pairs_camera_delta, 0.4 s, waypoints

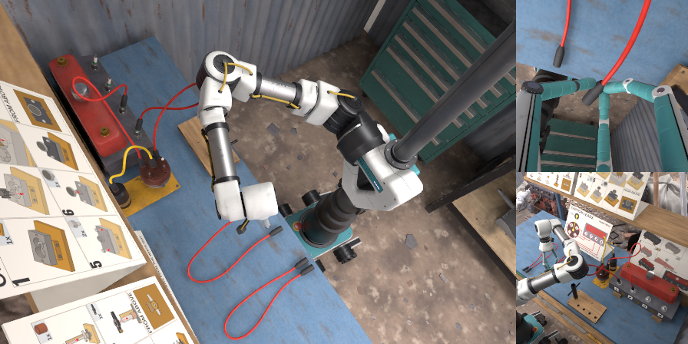R -1 108 1135, -3 15 99, -42 -90 12, 9, tips 0 -16 198, 4 6 196, -6 7 196. Camera 1218, 13 -38 -91

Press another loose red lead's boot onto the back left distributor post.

position x=-26 y=-37 z=-63 rotation rx=+4.0 ry=-11.9 rz=+15.2 grip=+4 thumb thumb_x=+1 thumb_y=+27 thumb_z=-11 index index_x=-13 index_y=-20 index_z=-10 middle middle_x=+8 middle_y=-19 middle_z=-6
